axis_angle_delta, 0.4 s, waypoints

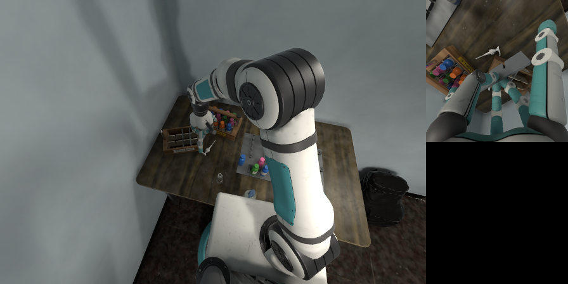R 467 347 225, 0 -1 -100, 17 99 -1, 1, tips 0 -7 145, 100 -33 140, 6 7 147, -6 7 147, -90 -29 145. Base. Camera 9 203 923, 51 10 -86, 20 -98 0

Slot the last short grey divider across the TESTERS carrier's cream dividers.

position: 2.6 13.9 -2.2; rotation: 0.01 0.00 1.00 21.8; gripper: 0.0; thumb: 0.0 1.2 -0.8; index: 0.1 0.0 0.0; middle: -1.0 -1.1 -0.8; ring: 1.0 -1.1 -0.8; little: 0.1 0.0 0.0
base: 0.0 0.0 0.0
